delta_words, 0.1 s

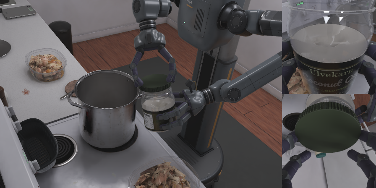R 89 630 894, 18 75 -63, 98 -20 4, 110, tips 22 -66 175, 22 63 176, -22 49 176, -22 -50 176. L 118 773 881, -93 32 -19, -13 22 97, 106, tips 22 63 176, 22 -62 177, -22 -63 176, -22 64 176. Camera 1006, 4 61 79, 100 -6 0

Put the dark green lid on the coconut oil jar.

R right 1 away 1 close 16t500508500i500488500m500500500r500500500 L right 1 up 3 away 1 tipaway 0 close 15t500472498i500544494m500545494r500455494
